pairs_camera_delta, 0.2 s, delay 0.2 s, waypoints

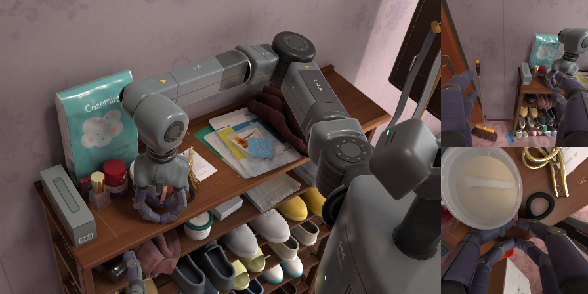R -132 137 1196, -9 70 71, 100 5 8, 5, tips 22 -11 176, 22 13 176, -22 7 175, -22 -7 175. L -210 225 815, -53 -40 75, 84 -37 39, 151, tips 22 88 176, 22 -88 176, -22 -88 176, -22 88 176. Camera 974, 9 -70 -71

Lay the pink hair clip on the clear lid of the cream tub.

R: position x=+22 y=-6 z=-20 rotation rx=-0.2 ry=-0.3 rz=-0.6 grip=-5 thumb thumb_x=+0 thumb_y=+10 thumb_z=-4 index index_x=+0 index_y=-15 index_z=-6 middle middle_x=+0 middle_y=-13 middle_z=-6 ring ring_x=+0 ring_y=+12 ring_z=-6 | L: position x=+0 y=+0 z=+0
